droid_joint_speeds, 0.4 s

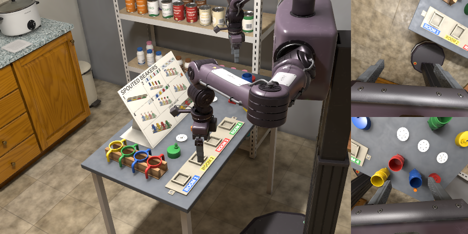R joints 10 111 -34 116 -61 9 94, 322 -472 232, -1 1 -100, 28 -96 -1, 80. L joints 143 75 -141 133 -82 10 143, 342 310 299, 0 0 -100, 0 -100 0, 110. Torso joints 892. Base. Camera 129 1354 1183, 23 -78 -58, -97 -22 -8

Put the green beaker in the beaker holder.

[-0.36, -0.43, 0.52, -0.45, -0.30, -0.17, -0.47, 0.27, 0.01, 0.02, 0.00, 0.02, -0.01, 0.00, 0.00, 0.00, 0.000, 0.000, 0.000, 0.000]
